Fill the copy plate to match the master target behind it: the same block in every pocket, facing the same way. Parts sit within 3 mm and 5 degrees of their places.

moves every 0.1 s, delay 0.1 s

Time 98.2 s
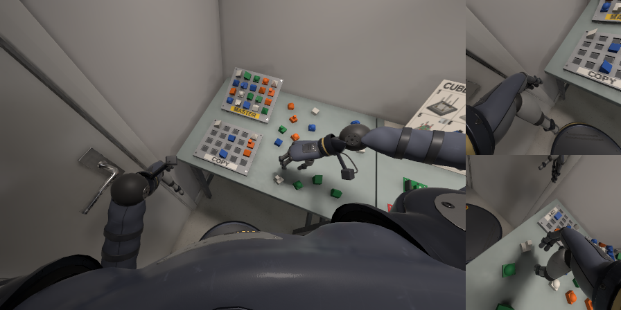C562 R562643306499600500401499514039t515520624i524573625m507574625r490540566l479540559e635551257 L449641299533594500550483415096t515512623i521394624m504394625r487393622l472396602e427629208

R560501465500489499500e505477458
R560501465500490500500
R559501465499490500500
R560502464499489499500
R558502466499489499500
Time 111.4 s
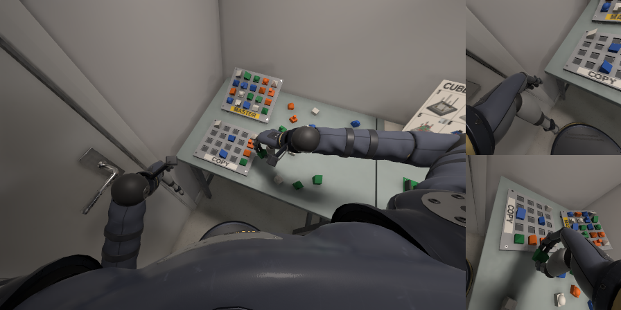C562 R523644329500600499430501572023t515528624i523567625m506566625r490542556l478542551e616578290 L449642299533595500550483415096t515512623i521394624m504394625r487393622l472396602e427629208

R442500528501475501500t500515496r500501500
R447500526500477501500
R455502523500481500500
R469505516501487500500
R482508509501492501500
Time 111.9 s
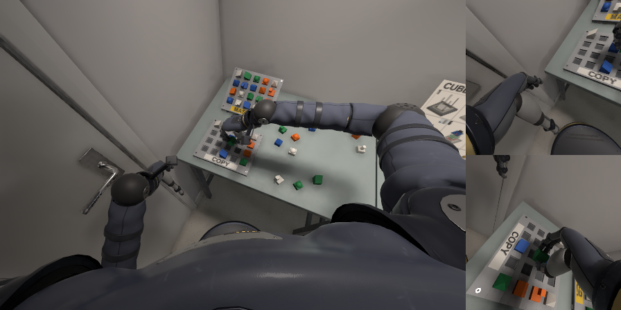C562 R498644342500600500409501542023t514528624i523567625m506566625r490543556l478542551e596579308 L449642299533595500550483415096t515512623i521394624m504394625r487393622l472396602e427629208

R493514503
R498518500500499500500
R501517500
R500514500
R500510499
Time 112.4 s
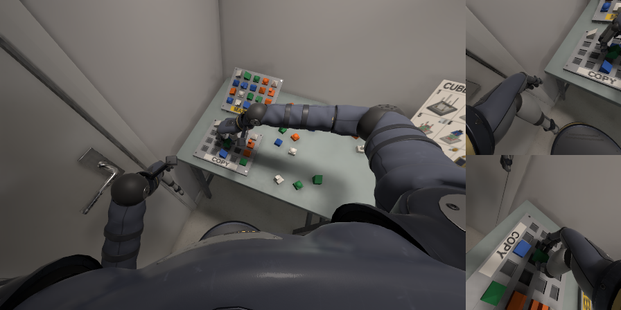C562 R495653344500600500407500537023t514528624i523567625m506566625r490543556l478542551e589583310 L449641299533595500550483415096t515512623i521394624m504394625r487393622l472396602e427629208

R501505500
hold
R500500500
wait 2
R501502500
R502505500500500501500
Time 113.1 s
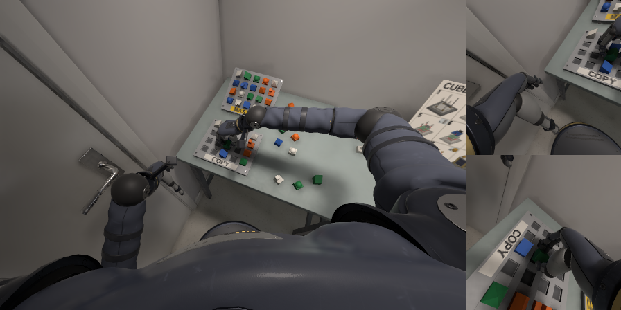C562 R495655344500600500407500537023t514528624i523567625m506566625r490543556l478542551e589584309 L449641299533595500550483415096t515512623i521394624m504394625r487393622l472396602e427629208

R502506500
R501506500
R500506500
R499505500t500511497i500496499m500494498
Rt500504499i500498500m500498499
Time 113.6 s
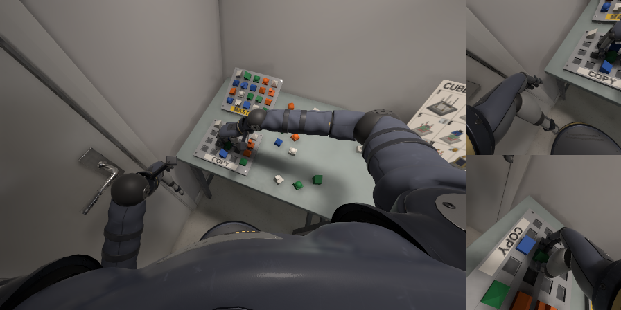C562 R495658344499600500407499537023t514528624i523567625m506566625r490543556l478542551e589586309 L449641299533595500550483415096t515512623i521394624m504394625r487393622l472396602e427629208

R499501500t500499500i500501500m500501500
Rt500498500i500502500m500502500
Rt500498500i500503500m500503500
Rt500498500
Ri500499500
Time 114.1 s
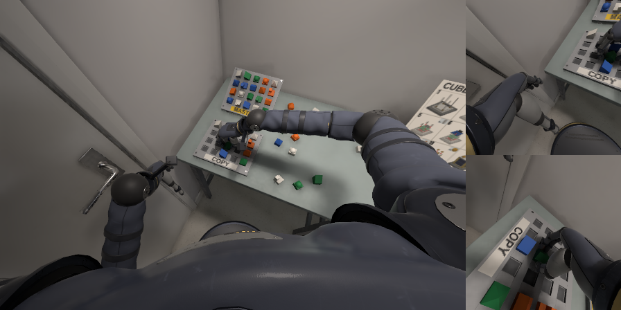C562 R495658344499600500407499537029t514526624i524570625m506570625r490543556l478542551e589586309 L449641299533595500550483415096t515512623i521394624m504394625r487393622l472396602e427629209

R500499500
R500494500
R500488500
R500480500t501498500i500501500r500500503l500499503e504489504
R501475500500501500500t501495500i500505500m500504500r500499504e506486504
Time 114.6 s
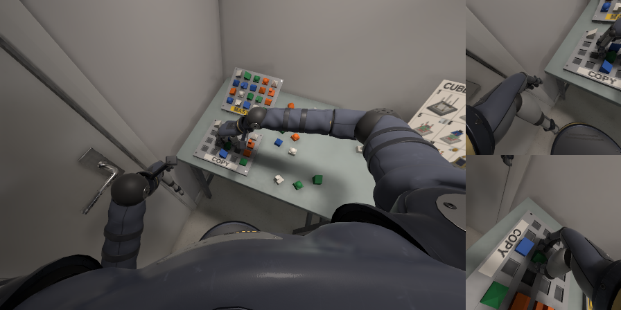C562 R495653344499600500407499537030t514524624i524568625m506570625r490543557l478541552e590583310 L449641299533595500550483415096t515512623i521394624m504394625r487393622l472396602e427629208

R506476497500502500500r500496505l501497504
R513481491500504500500r500498505l501499504
R524487484500507500500r500500504l501499504
R536493477500510500500r500501503
R546497472500513500500r500500502l500500502
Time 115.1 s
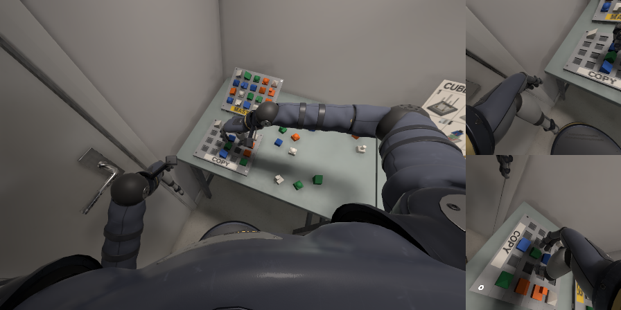C562 R505644337499600501412499547039t515520624i524573625m506574625r490541564l479539558e602579303 L449641299533594500550483415096t515512623i521394624m504394625r487393622l472396602e427629208

R551499468499515500500
R553499466499515500500r500499501l500500501
R553500466500515499500
R552501466500516499500r500500501
R552501467499516500500
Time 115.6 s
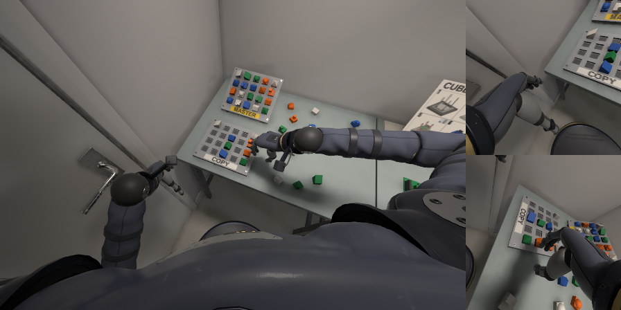C562 R534643319500600501429499571039t515520624i524573625m506574625r490540566l479539559e625572278 L449641299533594500550483415096t515512623i521394624m504394625r487393622l472396602e427629209

R553501467499515500500
R552502467500515499500
R547503470500514499500
R540505475499512500500
R528510482499508500500
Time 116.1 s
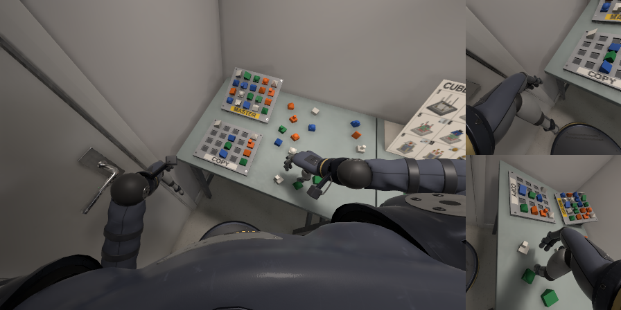C562 R558644303500600501449499586039t515520624i524573625m506574625r490540566l479539560e634554260 L449641299533594500550483415096t515512623i521394624m504394625r487393622l472396602e427629209

R517514489499505500500
R508514495
R502511499
R499506500
R500502500
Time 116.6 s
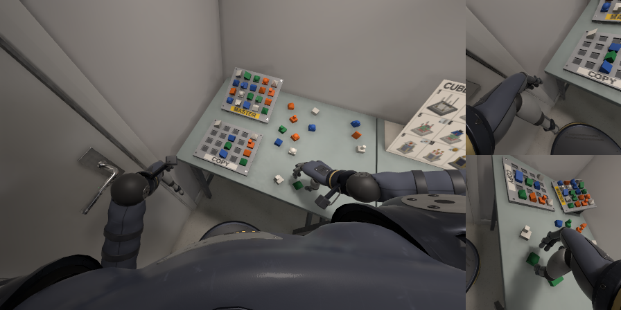C562 R564651298500600500455500589039t515520624i524573625m506574625r490540566l479539560e635551257 L449641299533595500550483415096t515512623i521394624m504394625r487393622l472396602e427629208

hold
hold
R500507501
R499514501
R499517500
R500516500t500503500i500497500m500496500
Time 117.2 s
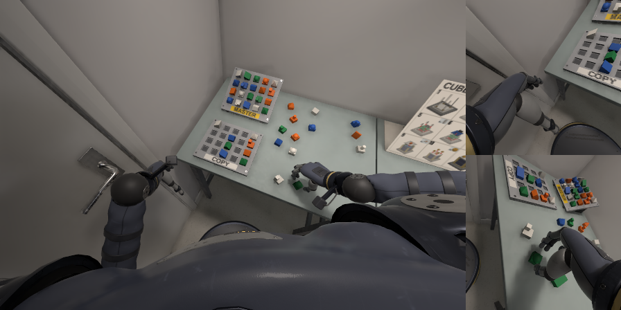C562 R564655299500600500455500589039t515520624i524573625m506574625r490540566l479539560e635554258 L449641299533595500550483415096t515512623i521394624m504394625r487393622l472396602e427629209

R500512500t500507501i500493501m500493501
R500508500t500504500i500499500m500498500r500500499
R500504500t500501500i500499500m500498500r499500500
Rt500504500i500495500m500495500
Rt500503500i500496500m500495500
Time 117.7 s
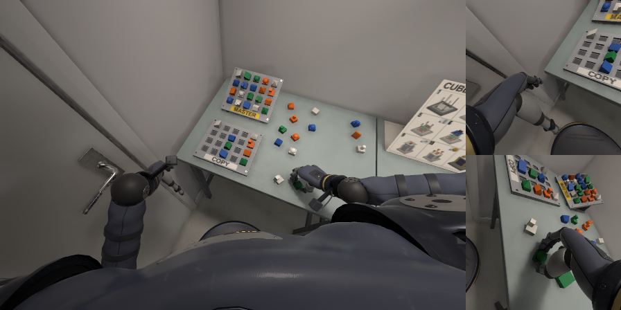C562 R564660299500600500455500589028t515525624i524568625m506568625r490540566l479539560e634558260 L449641299533595500550483415096t515512623i521394624m504394625r487393622l472396602e427629209

Rt500504500i500495500m500496500
R500499500t501505499i500498499m500498499r501500500
R500495500t501511497i499495498m500495497r501500497l501501498
R499489500t502518495i499493498m500492497
R500481500i499492498r500500497l501500497
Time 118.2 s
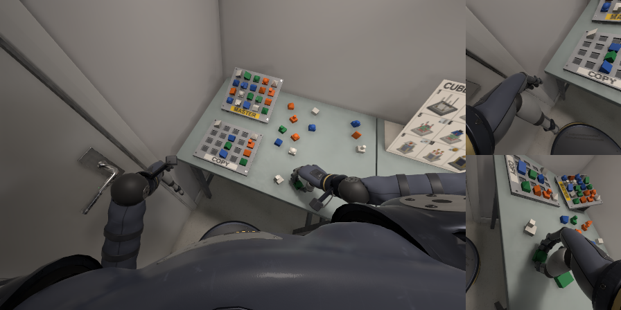C562 R564657299500600500455500589024t515527624i524566625m506565625r490540564l479540558e634556259 L449641299533595500550483415096t515512623i521394624m504394625r487393622l472396602e427629208

R499475501r500500497l500500498
R495475506500499500500i499491498m499492497r500500497l500500498
R489479512500497500500r500500497l500500498
R479484522500493500500
R468489534500489500500m500492497r500501497l500501498
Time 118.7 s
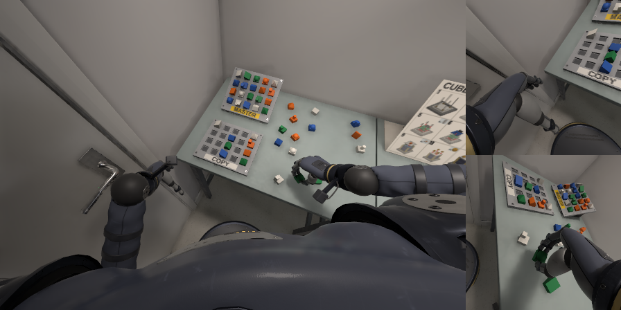C562 R559645304500600500450500587023t515527624i524566625m506565625r490540560l479540555e635553259 L449641299533595500550483415096t515512623i521394624m504394625r487393622l472396602e427629209

R460494543500486500500e489534533
R455497547500485500500l500501498
R454497549501484500500r499501498l500501498
R453499548500484500500
R453499549500485500500
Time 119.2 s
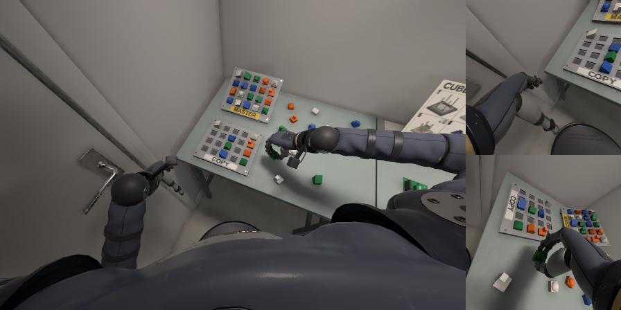C562 R536644330500600500428500569023t515527624i524566625m506565625r490542556l478541552e623571282 L449641299533595500550483415096t515512623i521394624m504394625r487393622l472396602e427629208

R453499549501485500500r500502499
R454500549501484500500
R455500548500484500500e453504544
R459500543501486501500e454502537
R465502537501488501500
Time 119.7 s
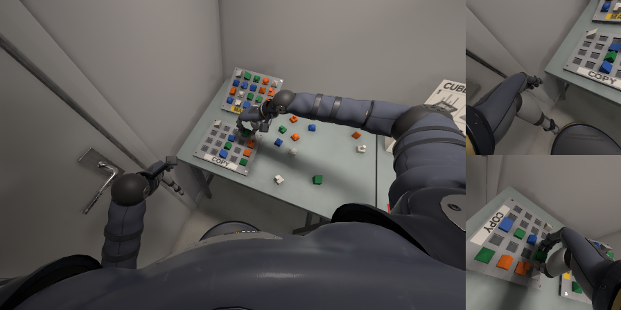C562 R511644357500600500411500545023t515527624i524566625m506565625r490543556l478542551e599576307 L449641299533595500550483415096t515512623i521394624m504394625r487393622l472396602e427629208

R476505526501492500500
R486508515501495500500
R494514507
R499518502
R501518500
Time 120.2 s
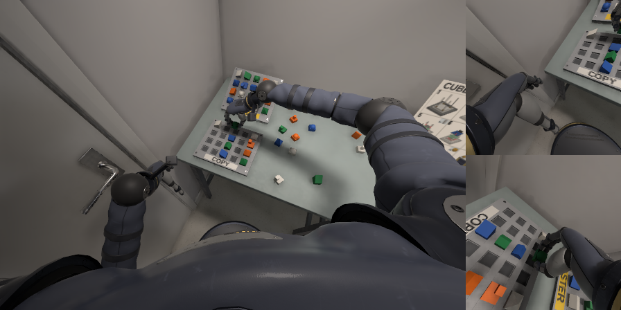C562 R504649365500600500407500537023t515527624i524566625m506565625r490543556l478542551e588579312 L449641299533595500550483415096t515512623i521394624m504394625r487393622l472396602e427629208

R501514499
R500509499
R500505500
hold
hold
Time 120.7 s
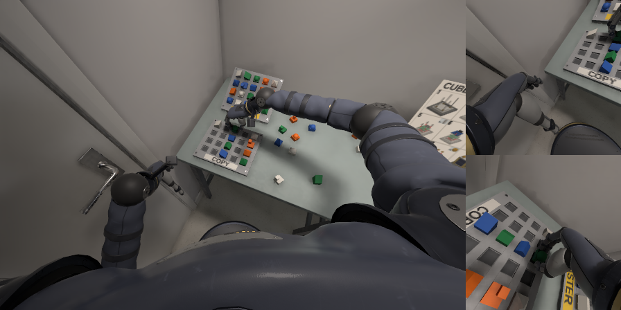C562 R504654365500600500407500537023t515527624i524566625m506565625r490543556l478542551e587583311 L449641299533595500550483415096t515512623i521394624m504394625r487393622l472396602e427629208

hold
R501502500499500500500
R501505500
R501506500499500500500
R500506500
R500505500
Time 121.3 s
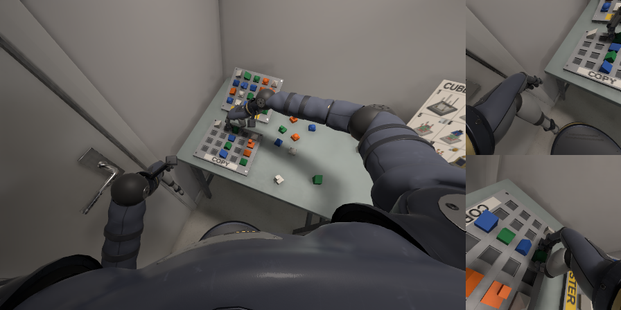C562 R504656365500600499407500537023t515527624i524566625m506565625r490543556l478542551e586584311 L449641299533595500550483415096t515512623i521394624m504394625r487393622l472396602e427629208

R500504500t501512497i499494498m500494498
R499503500t500504499i500498499m500498499
Rt500499500i500501500m500501500
R499501500t500498500i500502500m500502500
Rt500497500i500503500m500504500
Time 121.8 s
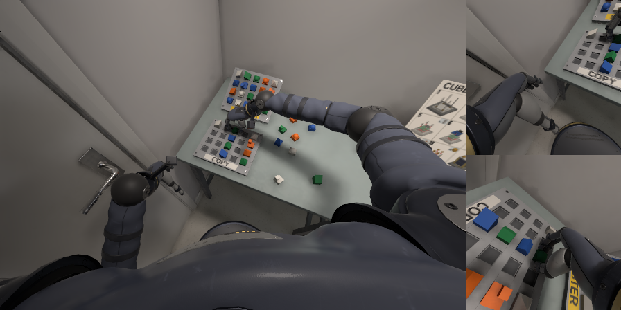C562 R504658365500600499407500537026t515525624i524567625m506566625r490543556l478542551e585585311 L449641299533595500550483415096t515512623i521394624m504394625r487393622l472396602e427629209

Rt500497500i500504500
Rm500503500
R500499500t500498500m500502500
R500495500t500498500
R500488500t500499500i500501500m500502500r500499502l500499501
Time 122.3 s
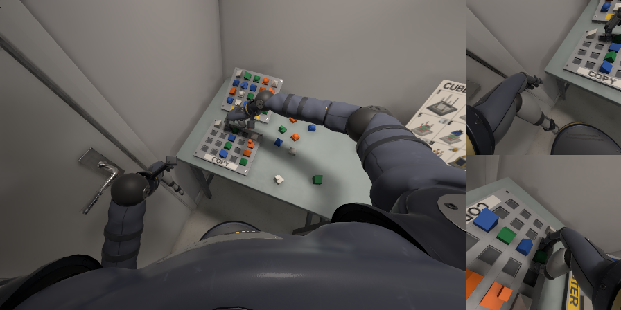C562 R504658365500600499407500537033t515523624i524571625m506570625r490543556l478542551e585585311 L449641299533595500550483415096t515512623i521394624m504394625r487393622l472396602e427629208

R500479500m500501500r500498504
R501474500t500498500i500503500m500503500r500497505l501498505e508485503
R506476498500501500500r500499506l500500504e511484502
R513481496500502500500l500499503
R526488492500503500500r500500504l500500502
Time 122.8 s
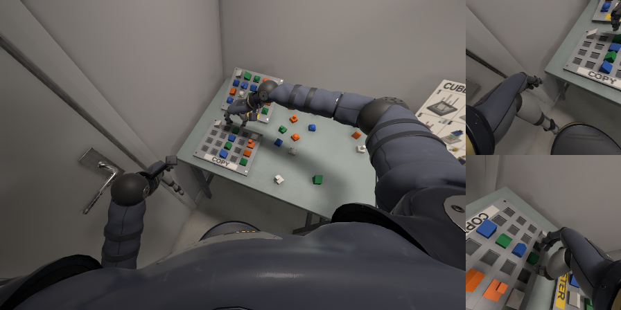C562 R507646364500600499408500539038t515521624i524574625m507574625r490541563l478540556e591578311 L449641299533594500550483415096t515512623i521394624m504394625r487393622l472396602e427629208

R538493488500505500500r500500502
R548497485500506500500r500500502l501500502
R553498483500507500500r500500501
R554500483500507500500
R554501483500507500500l500500501
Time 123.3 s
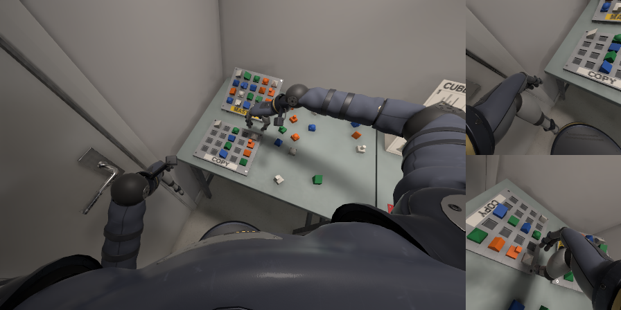C562 R532644356500600500413500549039t515520624i524574625m507574625r490541566l479539559e612573297 L449641299533594500550483415096t515512623i521394624m504394625r487393622l472396602e427629209

R549502485500506500500
R542505487499505500500
R529510490499504500500
R517514494500503500500e506496492
R508514497
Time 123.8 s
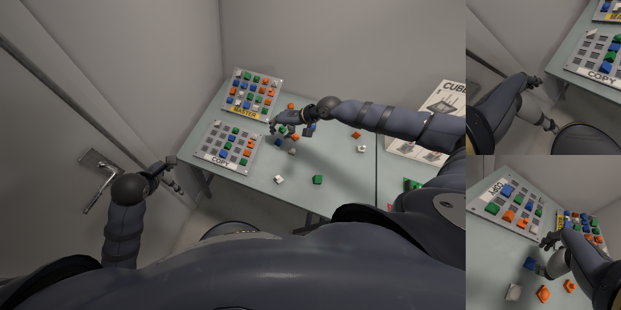C562 R552648349499600500418499557039t515520624i524574625m507574625r490540566l479539559e623568284 L449641299533595500550483415096t515512623i521394624m504394625r487393622l472396602e427629209

R502510500
R500506500
hold
hold
hold
R499507501
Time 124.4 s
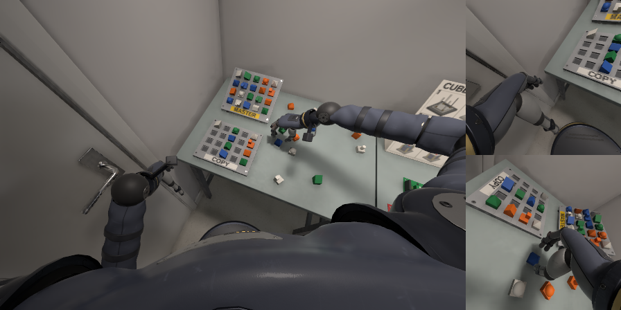C562 R553651349500600500418500557039t515520624i524574625m507574625r490540566l479539559e623569284 L449642299533595500550483415096t515512623i521394624m504394625r487393622l472396602e427629208

R499515501
R500518500
R500516500t500503500i500496500m500496500
R500512500t500507500i500493500m500493500
R500508500t501504500i499498500m500498500
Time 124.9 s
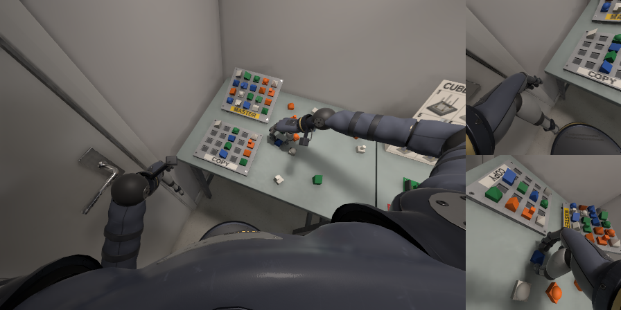C562 R552659349500600500418500557032t515523624i524570625m507570625r490540566l479539559e620573286 L449642299533595500550483415096t515512623i521394624m504394625r487393622l472396602e427629208

R500504500t500501500i500498500m500498500
Rt500503500i500495500m500496500
Ri500495500
Ri500496500m500496500
R500499500t501505499i500498499m500499499
R500495500t501512497i499496498m500496498r500500497l500500498
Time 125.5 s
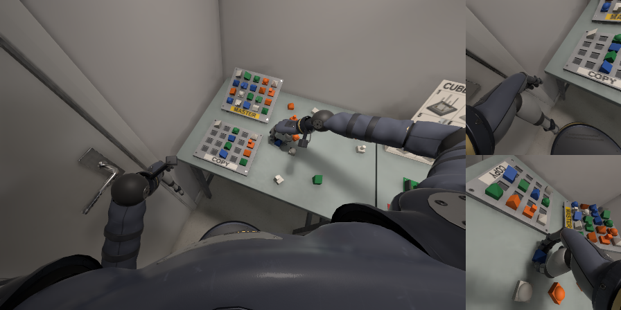C562 R552660349500600500418500557026t515525624i524566626m507566625r490540566l479539559e620573286 L449642299533595500550483415096t515512623i521394624m504394625r487393622l472396602e427629208

R500489500t502517495i499493498m499494497l501500497
R500481500r500500497
R499475500i499491498m499492498r500500497l501501498
R493475501t501515496r500500497l500500498
R484478503500499500500r500500497l500500498
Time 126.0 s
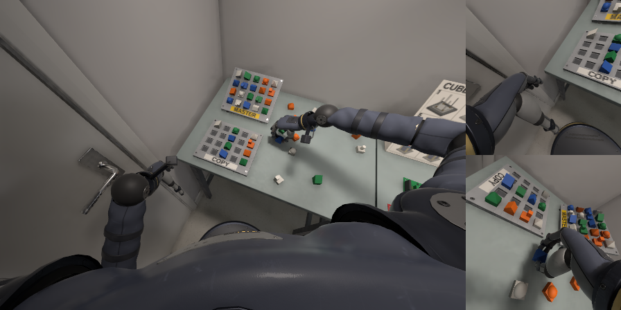C562 R552651349500600500418500557023t515528624i524566625m506566625r490540562l479540556e622569285 L449642299533595500550483415096t515512623i521394624m504394625r487393622l472396602e427629208

R468484506499497500500r500500497l500500498
R454489509500496500500e479508526
R442494510500495499500m500493497r500501498l500501498e469510534
R436496511500494499500e461513537
R433497512500494500500e455514536
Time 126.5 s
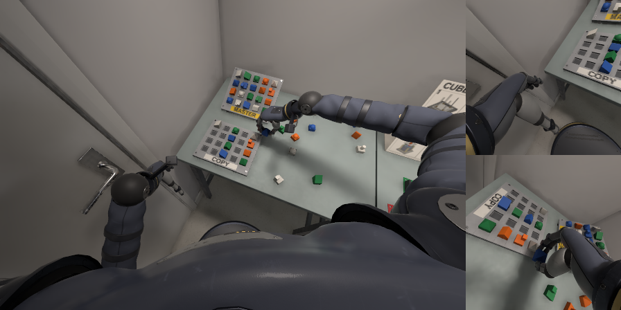C562 R529644354500600500414500551023t515528624i524566625m506565625r490541558l479541553e609574300 L449642299533595500550483415096t515512623i521394624m504394625r487393622l472396602e427629208

R433498512500494501500r499501499l500501499e451513533
R432499511501494501500e447511530
R434501511501494500500e444509527
R440501510501495500500r500501499
R449502509500496500500
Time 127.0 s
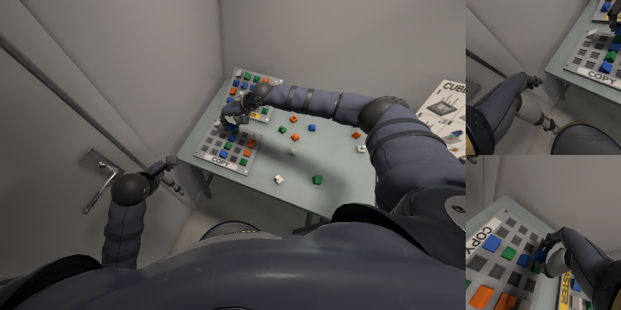C562 R492644361500600500409500541023t515528624i524566625m506565625r490542557l478542551e580579316 L449641299533595500550483415096t515512623i521394624m504394625r487393622l472396602e427629208

R464504506500497500500
R479508504
R492514502501499501500
R498517500
R500517500
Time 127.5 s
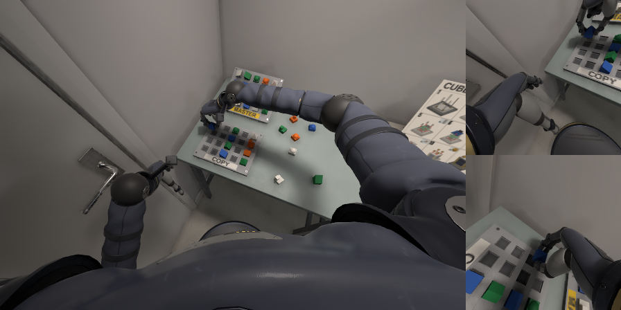C562 R478649364500600500407500537023t515528624i524566625m506565625r490543556l478542551e568583318 L449641299533595500550483415096t515512623i521394624m504394625r487393622l472396602e427629209

R500514500
R500509499
R501505500
R501502500
R500500500
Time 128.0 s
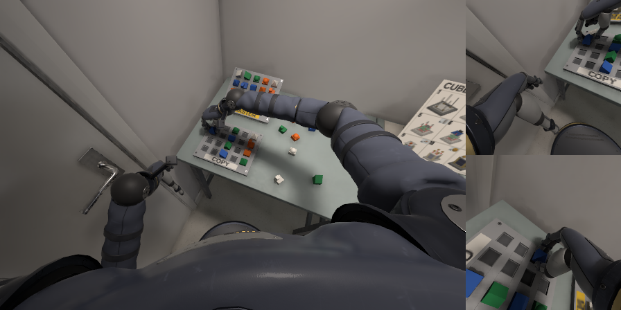C562 R478654364500600500407500537023t515528624i524566625m506565625r490543556l478542551e567586317 L449641299533595500550483415096t515512623i521394624m504394625r487393622l472396602e427629209

hold
hold
R501502500501501500500
R501505500501502501500
R501507500
R501506500
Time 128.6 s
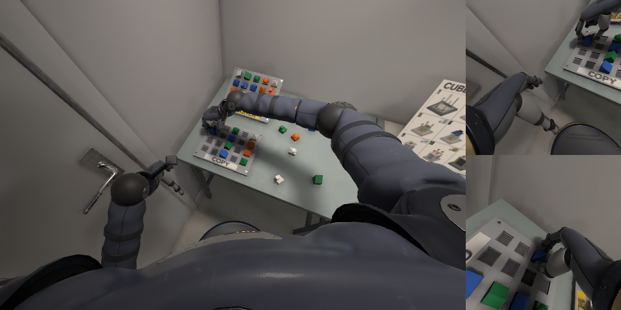C562 R478655364499600501408499538023t515528624i524566625m506565625r490543556l478542551e567586316 L449641299533595500550483415096t515512623i521394624m504394625r487393622l472396602e427629209

R500505499
R500505500t500512497i499494498m500495498
R499503500t500504499i500498499m500498499
R499501500t500499500i500501500m500501500
Rt500498500i500502500m500502500
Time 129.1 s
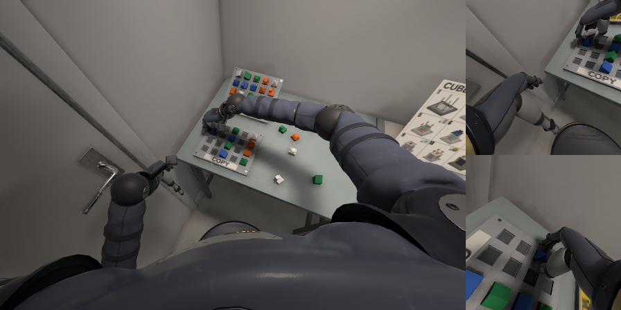C562 R478658364499600501408499539024t515527624i524566625m506566625r490543556l478542551e566588316 L449641299533595500550483415096t515512623i521394624m504394625r487393622l472396602e427629209

Rt500497500i500503500m500503500
Ri500503500m500503500
Rt500497500
R500500500
R500495500e502494502
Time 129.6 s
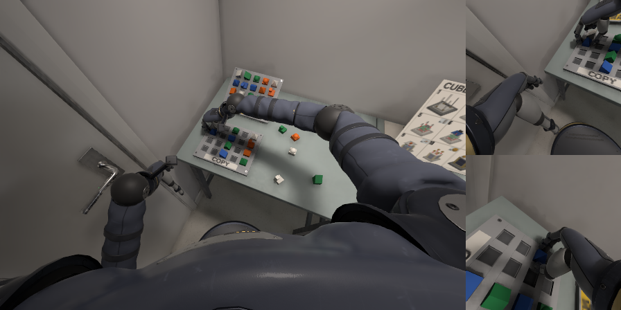C562 R478658364499600501408499539031t515524624i524570625m506570625r490543556l478542551e566588316 L449641299533595500550483415096t515512623i521394624m504394625r487393622l472396602e427629209

R500488500t501498500
R500479501i500501500m500501500r500499502l501498502
R501474500t500497500i500504500m500504500r500498506l501498503
R507476500500503500500t500498501l500498506
R515481501500507500500t500498501i500502500
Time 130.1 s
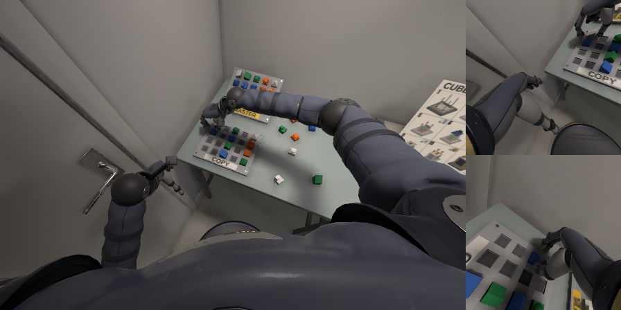C562 R479649364499600501408499539036t515521624i524573625m506573625r490541560l479540554e571582317 L449642299533595500550483415096t515512623i521394624m504394625r487393622l472396602e427629208

R530487503500512500500r500500502l500500503
R544493504500518500500r500500502l501500502
R556497504499523500500r500500502
R562499504499525500500r500500502l500500502e546496480
R564499505500526500500r500500502l500500501e544495478
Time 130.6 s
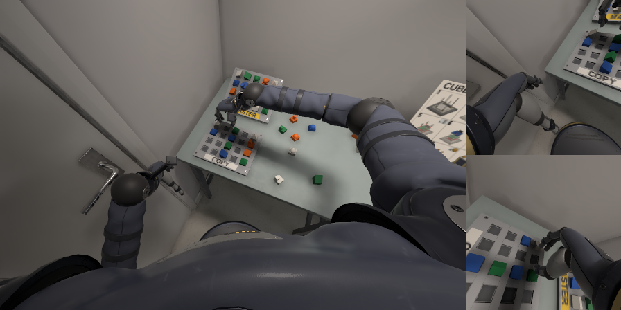C562 R501644365499600501425499566039t515520625i524574625m506574625r490540564l479539559e591580310 L449641299533594500550483415096t515512623i521394624m504394625r487393622l472396602e427629208

R564500505500527500500e540496476
R564500505499527500500
R565499505499527499500
R565500505500527499500
R564500505500526500500
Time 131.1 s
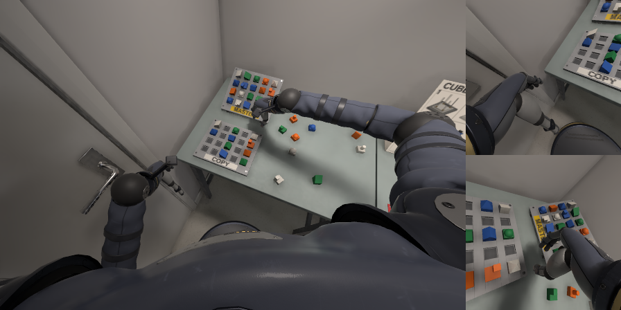C562 R537643367500600501467499595039t515520625i524574625m506574625r490540566l479539560e611578296 L449641299533594500550483415096t515512623i521394624m504394625r487393622l472396602e427629208

R564500505499526500500e522489480
R565500505499527500500e519488482
R565501505500527499500e517489483
R564501505500526499500
R564499506500526500500
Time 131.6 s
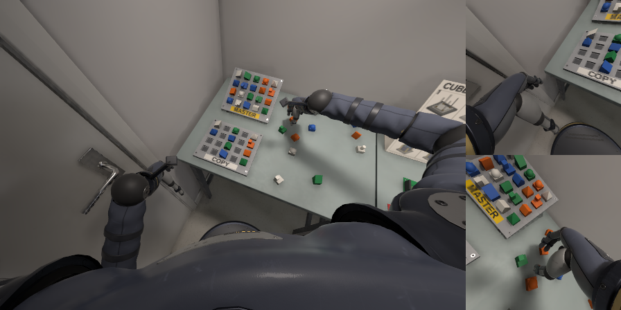C562 R573643370500600501518499598039t515520625i524574625m506574625r490540566l479539560e621572286 L449641299533595500550483415096t515512623i521394624m504394625r487393622l472396602e427629208

R564500506500527500500
R565501505499527499500
R565500505499527500500
R564500505500527500500
R564500505500526499500
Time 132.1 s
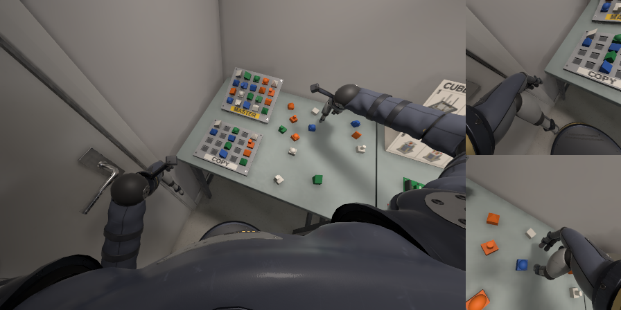C562 R609643372499600500564501577039t515520625i524574625m506574625r490540566l479539560e624570282 L449641299533595500550483415096t515512623i521394624m504394625r487393622l472396602e427629209

R564501505500526499500e496499507
R563502505500526500500
R557502505500524499500
R549505504500521499500
R534509503500514499500
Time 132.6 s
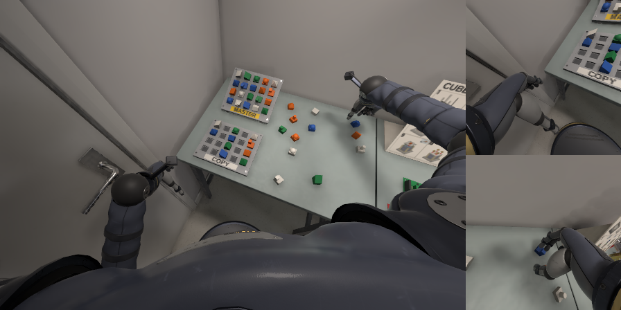C562 R643645374499600500592501538039t515520625i524574625m506574625r490540566l479539560e619572288 L449642299533595500550483415096t515512623i521394624m504394625r487393622l472396602e427629208

R520512502500508499500
R508513501500504499500
R502510501
R500505501
R499502500
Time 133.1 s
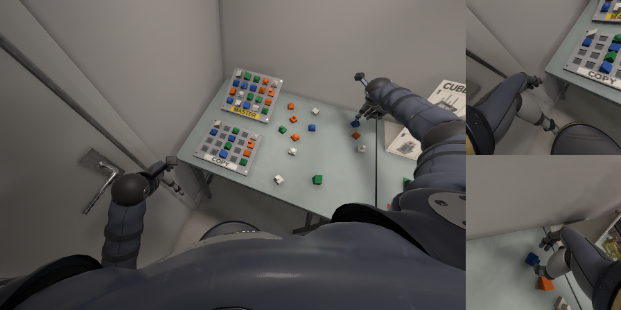C562 R651651374500600500596500527039t515520625i524574625m506574625r490540566l479539560e615576292 L449642299533595500550483415096t515512623i521394624m504394625r487393622l472396602e427629208

hold
hold
R500507500
R499514500
R499517500501501500500
